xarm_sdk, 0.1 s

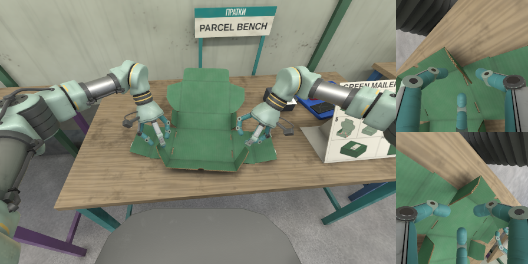R 500 -173 102, -25 44 -86, -7 88 47, 43, tips 0 -30 133, 26 14 133, -26 14 133. L 510 139 89, -36 -24 -90, -3 97 -25, 55, tips 0 35 146, 31 -18 147, -30 -18 147. Base. Head 0 48. Camera 107 -1 590, 66 0 -75, 0 -100 0
right.set_servo_cartesian([500.1, -173.3, 102.3, 151.2, -10.5, -169.4])
right.set_gripper_position(257)
right.move_thumb(0.0, -29.5, 132.7)
right.move_index(25.8, 14.3, 132.9)
right.move_middle(-25.8, 14.2, 132.9)
left.set_servo_cartesian([510.4, 139.4, 89.3, -164.8, -20.9, 176.3])
left.set_gripper_position(327)
left.move_thumb(0.0, 35.2, 146.2)
left.move_index(31.0, -18.0, 146.7)
left.move_middle(-30.1, -17.7, 146.6)
base.move(0.0, 0.0, 0.0)
head.move(0.0, 48.0)

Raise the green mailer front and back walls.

right.set_servo_cartesian([489.5, -180.1, 83.5, 161.8, -19.1, -180.1])
right.set_gripper_position(258)
right.move_thumb(0.0, -30.1, 132.9)
right.move_index(26.0, 14.3, 133.0)
right.move_middle(-26.0, 14.3, 133.0)
left.set_servo_cartesian([510.5, 139.4, 89.4, -164.9, -20.9, 176.4])
left.set_gripper_position(330)
left.move_thumb(0.0, 35.5, 146.3)
left.move_index(31.2, -18.2, 146.2)
left.move_middle(-30.3, -18.2, 146.1)
base.move(-0.1, 0.1, 0.0)
